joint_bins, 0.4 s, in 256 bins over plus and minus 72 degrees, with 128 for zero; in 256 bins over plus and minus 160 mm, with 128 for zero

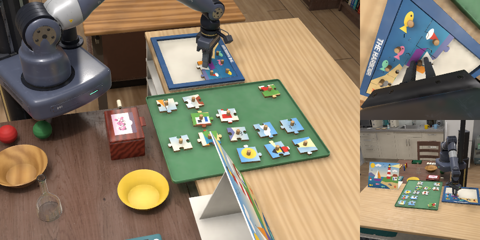R joints -76 69 57 0 54 -127, 199 568 29, 0 0 -100, 39 -92 0, 23. Torso joints 584. Base. Camera 1191 -486 1011, -55 51 -66, 66 75 3

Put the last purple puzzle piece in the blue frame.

128 126 129 128 129 128 70 128 128 128 128
